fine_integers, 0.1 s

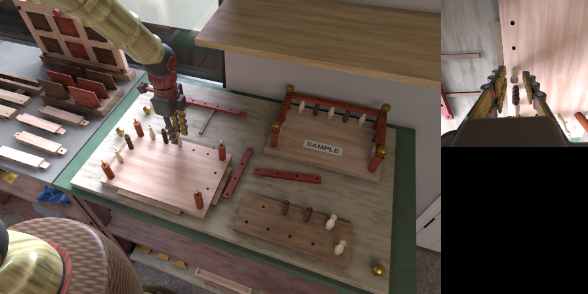R 529 -199 904, 1 -1 -100, -97 26 -1, 32. Camera -94 -439 1623, 62 11 -77, 11 -99 -5
52859,-19860,90438,-19064,24932,-154,3219

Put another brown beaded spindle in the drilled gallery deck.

52853,-19898,91546,-19068,24937,-155,3219
